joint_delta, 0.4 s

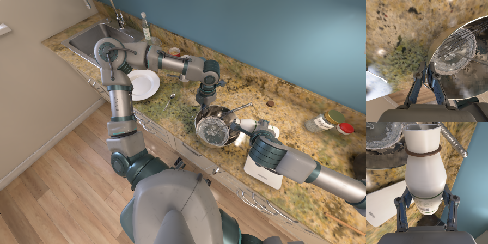R joints 135 37 -100 136 -104 85 1, 444 -102 166, 71 -1 -70, 69 16 70, 64. L joints -40 141 60 113 125 -76 41, 426 144 112, -3 -9 -100, -34 -94 10, 5. Torso joints 272. Base. Camera 104 37 643, 34 26 -90, 59 -80 0

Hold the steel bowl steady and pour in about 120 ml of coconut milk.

R483541517500514454508497 L500500500500500500500503
